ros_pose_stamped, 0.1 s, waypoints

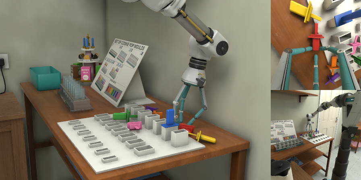R 255 -761 24, -4 20 -98, 32 93 18, 29, tips 0 -22 199, 18 10 199, -17 10 199. Base. Camera -843 -681 419, 97 8 -25, 8 -100 0
pose: {position: {x: 0.2547, y: -0.7606, z: 0.0240}, orientation: {x: -0.161, y: -0.981, z: -0.098, w: 0.038}}
gripper: {position: 0.0290}
thumb: {thumb_x: 0.0000, thumb_y: -0.0220, thumb_z: 0.1988}
index: {index_x: 0.0175, index_y: 0.0104, index_z: 0.1994}
middle: {middle_x: -0.0175, middle_y: 0.0102, middle_z: 0.1985}
base: {forward: 0.0000, left: 0.0000, turn_left: 0.000}

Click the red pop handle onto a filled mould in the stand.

pose: {position: {x: 0.2389, y: -0.7626, z: 0.0782}, orientation: {x: -0.160, y: -0.982, z: -0.027, w: 0.100}}
gripper: {position: 0.0271}
thumb: {thumb_x: 0.0000, thumb_y: -0.0211, thumb_z: 0.1985}
index: {index_x: 0.0166, index_y: 0.0092, index_z: 0.1998}
middle: {middle_x: -0.0176, middle_y: 0.0104, middle_z: 0.1985}
base: {forward: -0.0001, left: 0.0000, turn_left: 0.000}
